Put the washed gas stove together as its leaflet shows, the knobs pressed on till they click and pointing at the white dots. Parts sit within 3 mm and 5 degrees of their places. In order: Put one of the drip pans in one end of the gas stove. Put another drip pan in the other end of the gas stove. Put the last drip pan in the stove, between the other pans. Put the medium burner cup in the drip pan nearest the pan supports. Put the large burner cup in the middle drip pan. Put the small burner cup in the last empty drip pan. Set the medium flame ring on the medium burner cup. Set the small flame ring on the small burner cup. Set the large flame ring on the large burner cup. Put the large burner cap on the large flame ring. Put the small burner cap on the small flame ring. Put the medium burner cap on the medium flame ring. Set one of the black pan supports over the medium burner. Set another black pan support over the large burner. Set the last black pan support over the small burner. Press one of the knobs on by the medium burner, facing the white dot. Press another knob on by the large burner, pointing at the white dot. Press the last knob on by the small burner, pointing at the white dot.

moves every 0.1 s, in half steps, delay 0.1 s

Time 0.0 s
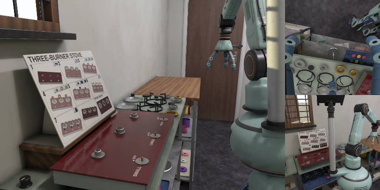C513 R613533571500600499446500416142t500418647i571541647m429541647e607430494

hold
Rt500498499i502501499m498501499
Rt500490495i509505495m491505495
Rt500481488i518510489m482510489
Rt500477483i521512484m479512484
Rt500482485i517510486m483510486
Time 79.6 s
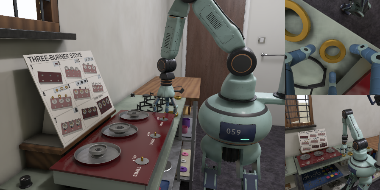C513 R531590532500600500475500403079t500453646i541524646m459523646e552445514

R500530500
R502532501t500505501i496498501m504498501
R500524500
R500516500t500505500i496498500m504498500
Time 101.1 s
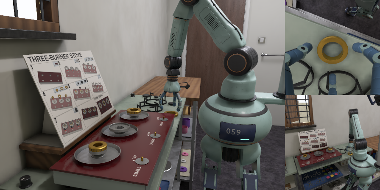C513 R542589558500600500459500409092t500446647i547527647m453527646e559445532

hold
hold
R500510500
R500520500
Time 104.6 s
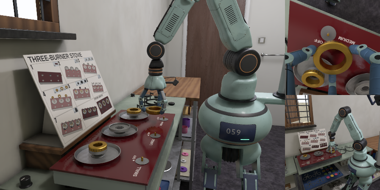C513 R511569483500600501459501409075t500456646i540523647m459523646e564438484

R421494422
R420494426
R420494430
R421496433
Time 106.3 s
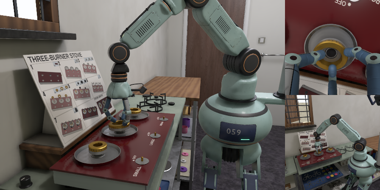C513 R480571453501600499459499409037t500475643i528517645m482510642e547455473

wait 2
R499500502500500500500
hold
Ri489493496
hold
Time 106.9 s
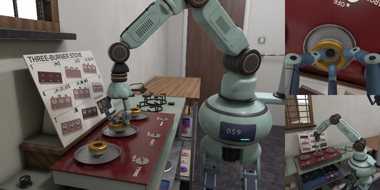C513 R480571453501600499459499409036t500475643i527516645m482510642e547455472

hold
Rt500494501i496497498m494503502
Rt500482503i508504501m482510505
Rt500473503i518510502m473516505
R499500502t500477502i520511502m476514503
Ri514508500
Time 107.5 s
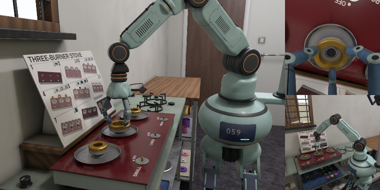C513 R480571454501600499459499409072t500454647i537522647m463521647e546455473

hold
hold
hold
hold
R499486502
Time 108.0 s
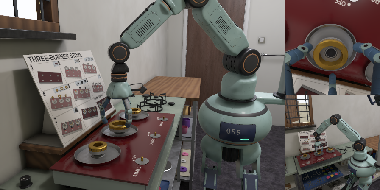C513 R480571454501600499459499409093t500446647i547527646m453527647e547455472

R500470511
R503466536
R507472565t500506500i494497501m505497500
R508478589t500501500i498498501m501499500
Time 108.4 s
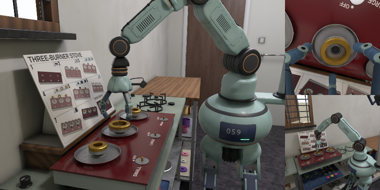C513 R480565459500600499459499409093t500446647i547527646m453527647e549452475

R509484602t500506500i492495500m507496500
R510490607t500505500i496497500m504498500
R510492605502500501500i496498500m504498500
R510494605t500505500i496498500m504498500
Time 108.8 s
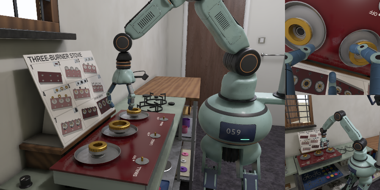C513 R482562484500600499459499409078t500453647i541523647m459524647e552446487

R510494605i496498499m504497499
R510494607t500508499i489494498m511493498
R510494607t500503499i497498499m503498499
R510494605t500499500i501501501m499501501
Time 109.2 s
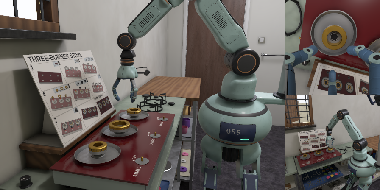C513 R484560504500600499459499409064t500459646i534520646m465520646e552444494

R510494605t500497500
R510494605503500499500
R511494603
R509496592
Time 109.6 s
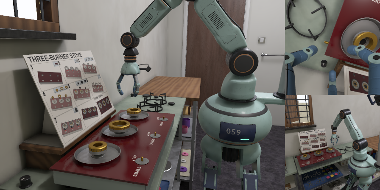C513 R486559527500600499459499409070t500457646i537521647m463521647e552444505

R507496576
R505496553
R504498534
R502500516
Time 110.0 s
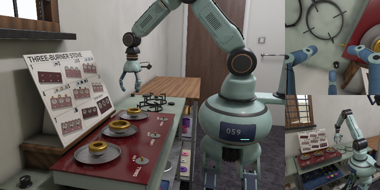C513 R488558542500600499459499409070t500457646i537522647m463522647e552445513

hold
hold
hold
B496500500
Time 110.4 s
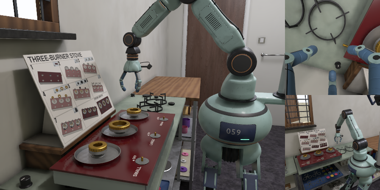C513 R488558543500600499459500409070t500457646i537522647m463522647e552445514

B486500500
B472500500
B458500501
B447500501
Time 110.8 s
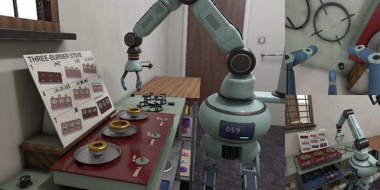C513 R490558550501600500459500409070t500457646i537522647m463522647e553445519

B442501500
B443501500
B447500501
B455500501
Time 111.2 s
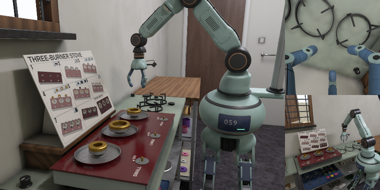C513 R497558577500600499459500409070t500457646i537522647m463522647e561445548

B467500500
B482500500
hold
hold
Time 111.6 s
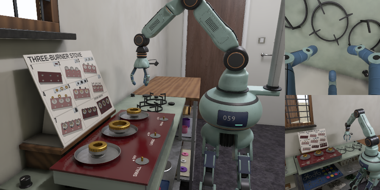C513 R499558587500600499459499409070t500457646i537522647m463522647e563445557

hold
hold
hold
hold
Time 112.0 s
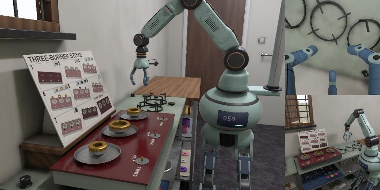C513 R499558586500600499459500409070t500457646i537522647m463522647e563445557

hold
R500486500
R502474507
R504480529
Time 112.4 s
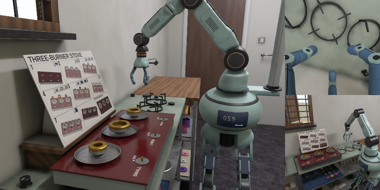C513 R499556587500600500459500409070t500457646i537522647m463522647e564444557

R506494556
R506512582
R508526595
R509532598
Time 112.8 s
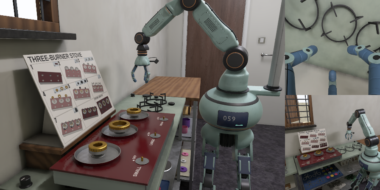C513 R500557603501600499459499409070t500457646i537522647m463522647e562447565

R509534598
R510534596502500501500
R510536596
R509538598
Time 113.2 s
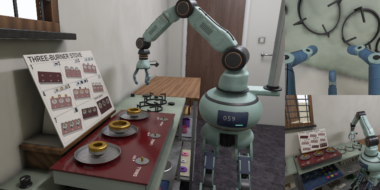C513 R502565624501600499460499409070t500457646i537522647m463522647e559455579

R510536596
R510536596
R510536596
R509538598
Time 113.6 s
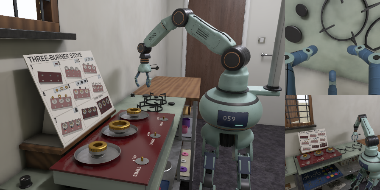C513 R504573645501600499459499409070t500457646i537522647m463522647e557467593

R509538598
R510540596
R509540592504500501500
R506542578
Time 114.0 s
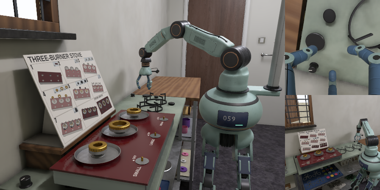C513 R506581666501600499460500408070t500457646i537522647m463522647e558483606

R504542560
R503536531
R500528511
R499514502
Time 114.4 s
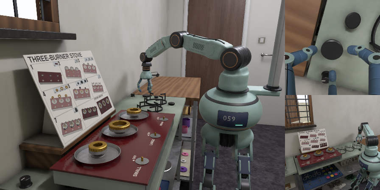C513 R506589674500600500460500409070t500457646i537522647m463522647e558495612

hold
hold
hold
R500508500
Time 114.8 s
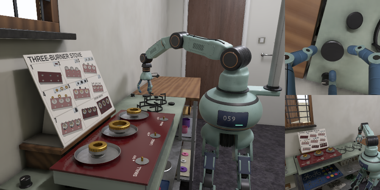C513 R506590674500600500460500409070t500457646i537522647m463522647e558495612

R502518501
R502526501
R502528501t500504501i496497500m505497500
R500524500
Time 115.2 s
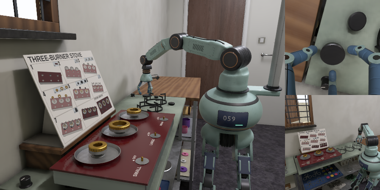C513 R507595674500600500460500409069t500457646i536521647m463521647e558498613

R500516500t500505500i495497499
Rt500506500i495497500m505497500
Rt500506500i495497500m505497500
R500502500t500505500m505497499
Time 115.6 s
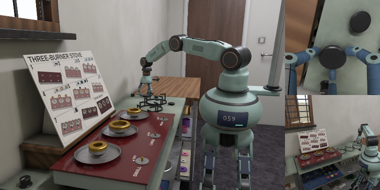C513 R507597674500600500460500409056t500464647i531518647m469518647e558499613

Rt500502499i498499499m503499499
Rt500506498i492496497m509495497
Rt500511497i485492495m515491495
R500500500t500514496i482490494m518489493
hold
R500490500
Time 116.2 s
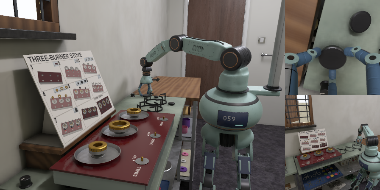C513 R507597674500600500460500409053t500466646i530517646m470517647e558499613

R500474500
R497454490m518491494
R492436471
R487434445
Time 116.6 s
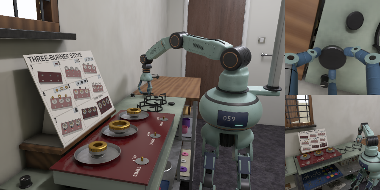C513 R506588672500600501459500409053t500466646i530517646m470517647e558491610

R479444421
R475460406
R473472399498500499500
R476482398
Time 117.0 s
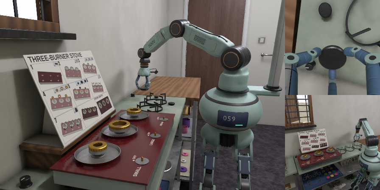C513 R501579652500600501459501409053t500466646i530517646m470517647e556475598

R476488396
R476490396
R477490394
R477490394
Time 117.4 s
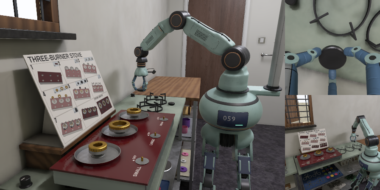C513 R496576630500600501459501409053t500466646i530517646m470517647e553465584

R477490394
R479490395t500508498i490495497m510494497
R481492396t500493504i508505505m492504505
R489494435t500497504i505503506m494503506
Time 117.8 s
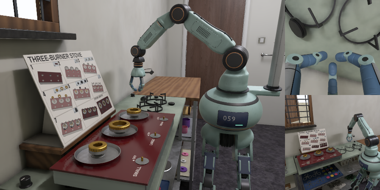C513 R492574607500600501459501409017t500480643i513508642m488507642e552459571

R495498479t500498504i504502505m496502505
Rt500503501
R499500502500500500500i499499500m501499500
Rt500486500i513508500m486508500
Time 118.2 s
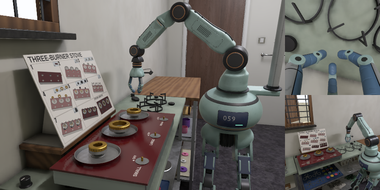C513 R491574604500600501459501409025t500478647i518510647m483510647e552459569

Rt500479500i520511500m480512500
hold
hold
hold
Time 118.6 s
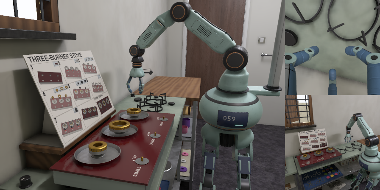C513 R491574604500600501459501409067t500458647i536520647m464521647e552459569

hold
hold
hold
R500498500
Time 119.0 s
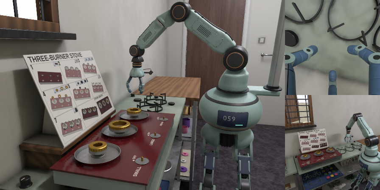C513 R491574604500600501459501409070t500457647i537521647m463522647e552459569

R500486500
R500476504t500494500i505503500m495503500
R502480527t500493500i506504500m493503500
R503492553500498500500m494503500
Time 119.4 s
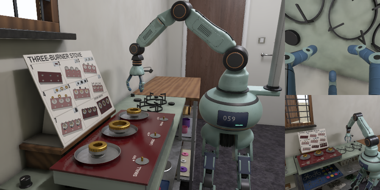C513 R491571605500600501459501409075t500454647i539522647m461523647e553457569

R503510574500496500500
R504524589500494500500
R504532594500494500500t500499500
R504536594500494500500
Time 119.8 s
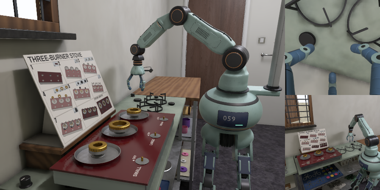C513 R492574624500600500463500407084t500450647i543525647m457525647e552465581

R503538591500494500500
R502538587500494500500
R503538574
R503536557501498503500
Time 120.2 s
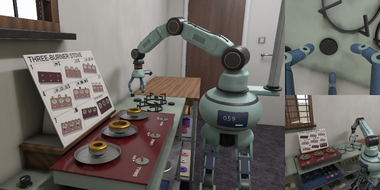C513 R493583643501600499467499406084t500450647i543525647m457525647e550478594

R503532531
R500524511
R498514499
hold
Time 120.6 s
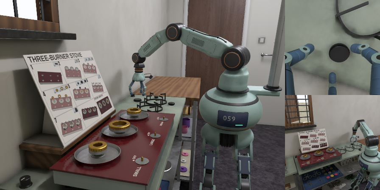C513 R493588647500600499467499406084t500450647i543525647m457525647e550483597

hold
hold
R500512500
R499526502
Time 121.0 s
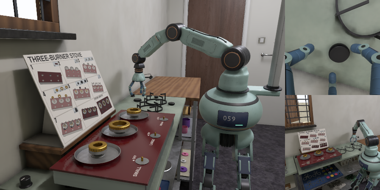C513 R493589647500600500467500406084t500450647i543525647m457525647e550484597

R499536502
R500538500
R500532500
R500522500
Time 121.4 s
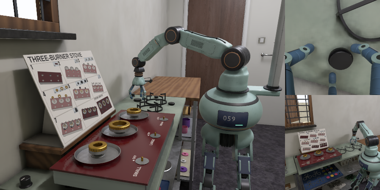C513 R493596647500600499467499406084t500450647i543525647m457525647e549487598

R500510500
hold
Rt500506500i495497500m505497500
Rt500501500i499499500m501499500
Rt500505499i494496499m506497499
